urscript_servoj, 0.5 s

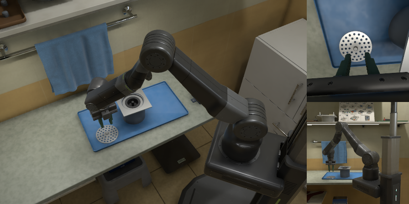R joints -12 57 72 -1 51 55, 643 60 865, -1 -1 -100, -67 -74 1, 32. Torso joints 503. Camera 139 747 1928, 25 -62 -75, -93 -36 -1
servoj([-0.2164, 1.0034, 1.2569, -0.0098, 0.8872, 0.9532])
rq_move(182)
set_torso([0.503])

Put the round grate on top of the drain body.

servoj([-0.2228, 1.0551, 1.2471, -0.0070, 0.8403, 0.9574])
